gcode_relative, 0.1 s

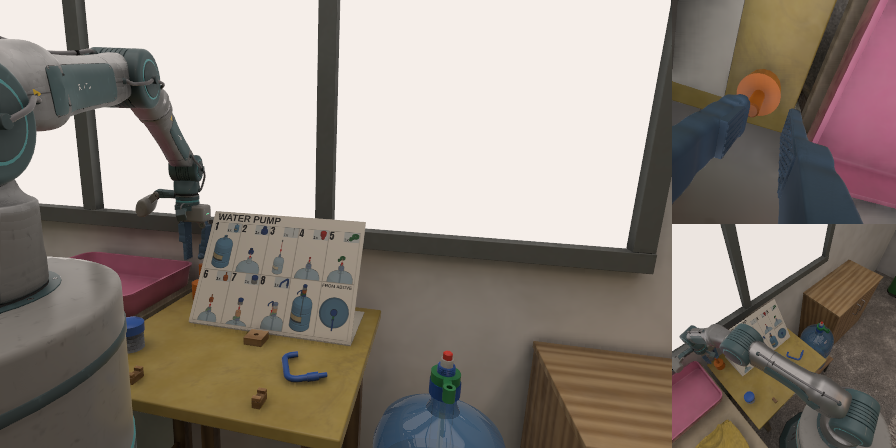R 683 326 131, 0 1 -100, -22 98 1, 32. Base. Camera -159 -501 465, 90 39 -21, 41 -91 3

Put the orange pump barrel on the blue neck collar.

G91 G1 X0.6 Y-0.3 Z0.2
